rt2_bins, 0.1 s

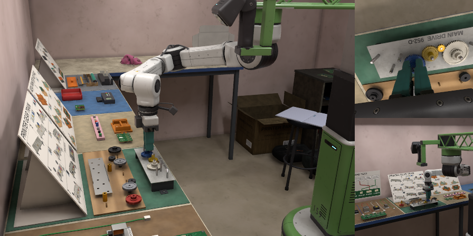R 711 28 80, 0 0 -100, -16 99 0, 10. Base. Camera 806 1259 626, -15 -93 -34, -99 15 2

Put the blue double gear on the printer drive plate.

0 128 127 127 130 128 128 187 128 128 128
